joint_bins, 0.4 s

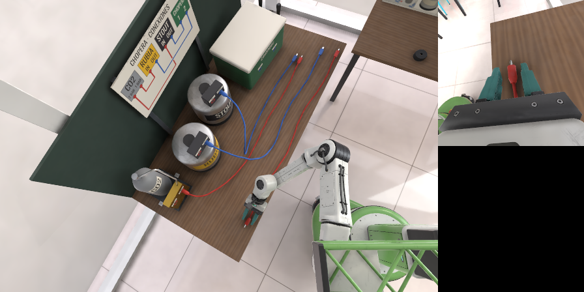R joints 103 85 -143 111 -26 27 -120, 617 -136 39, 41 69 -60, 86 -51 0, 38. Torso joints 403. Base. Camera 534 -129 1436, 15 -26 -95, -99 2 -16

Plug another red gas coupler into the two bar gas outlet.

124 118 125 120 126 125 126 104 128 128 128 128
